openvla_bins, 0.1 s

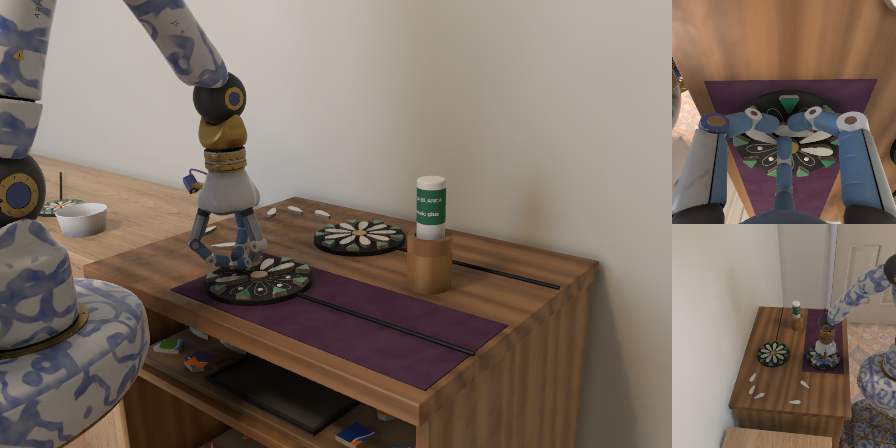R -153 62 1014, 4 96 29, 95 -13 30, 16, tips 0 -15 132, 14 5 132, -16 10 133. Base. Camera 391, -3 -95 -31

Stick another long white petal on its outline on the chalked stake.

127 128 128 127 139 131 2 128 128 128 128 128 128 128 128 128 128 128 128
